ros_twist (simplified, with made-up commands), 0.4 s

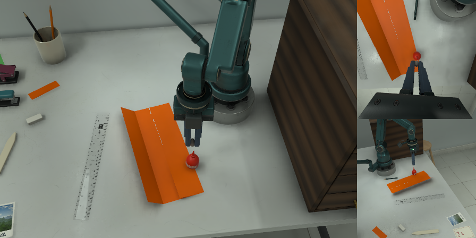R 220 46 103, -1 0 -100, -60 80 0, 9. Camera 618 336 799, -48 -40 -78, -63 78 -1

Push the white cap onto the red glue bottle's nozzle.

twist: {linear: {x: -0.001, y: 0.005, z: -0.058}, angular: {x: 0.00, y: 0.00, z: 0.00}}
gripper: {position: 0.005}
